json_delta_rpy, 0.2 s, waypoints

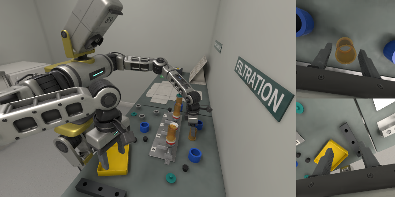R 351 -290 243, 0 0 -100, -25 -97 0, 55. L 592 145 60, 17 0 -99, 2 -100 0, 58. Base. Camera 534 -532 594, -27 84 -46, 95 31 1

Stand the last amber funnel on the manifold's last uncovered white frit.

{"right": {"position": {"x": -0.2, "y": -0.4, "z": 1.0}, "rotation": {"roll": -0.1, "pitch": 0.0, "yaw": 0.2}}, "left": {"position": {"x": -0.3, "y": -0.3, "z": -4.6}, "rotation": {"roll": 0.1, "pitch": 0.1, "yaw": 0.1}}}
